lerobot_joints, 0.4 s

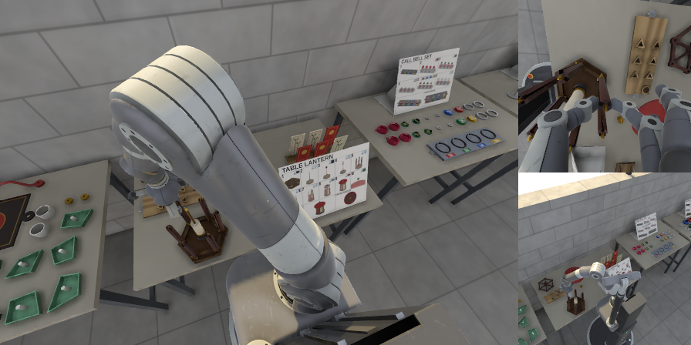R joints -49 26 -11 116 -7 41 26, 449 304 980, 7 0 -100, 100 0 7, 16, tips 0 -21 175, 30 94 176, 0 18 177, -30 95 176. Torso joints 821. Base. Camera 9 133 1681, 55 -19 -81, -33 -95 0
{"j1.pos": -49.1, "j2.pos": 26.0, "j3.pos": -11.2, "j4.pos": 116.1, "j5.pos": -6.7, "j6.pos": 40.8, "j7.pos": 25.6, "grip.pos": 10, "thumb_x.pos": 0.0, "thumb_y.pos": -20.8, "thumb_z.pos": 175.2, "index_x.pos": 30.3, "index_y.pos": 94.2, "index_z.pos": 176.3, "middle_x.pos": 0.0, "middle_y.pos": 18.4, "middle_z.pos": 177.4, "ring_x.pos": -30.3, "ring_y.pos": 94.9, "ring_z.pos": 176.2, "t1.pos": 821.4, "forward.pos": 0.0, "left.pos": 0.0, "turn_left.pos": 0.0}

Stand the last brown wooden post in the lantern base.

{"j1.pos": -48.4, "j2.pos": 26.4, "j3.pos": -10.8, "j4.pos": 116.5, "j5.pos": -5.8, "j6.pos": 39.3, "j7.pos": 25.4, "grip.pos": 1, "thumb_x.pos": 0.0, "thumb_y.pos": -5.5, "thumb_z.pos": 169.1, "index_x.pos": 30.3, "index_y.pos": 94.1, "index_z.pos": 176.3, "middle_x.pos": 0.0, "middle_y.pos": -6.4, "middle_z.pos": 166.6, "ring_x.pos": -30.3, "ring_y.pos": 94.9, "ring_z.pos": 176.3, "t1.pos": 821.3, "forward.pos": -0.1, "left.pos": 0.0, "turn_left.pos": 0.0}
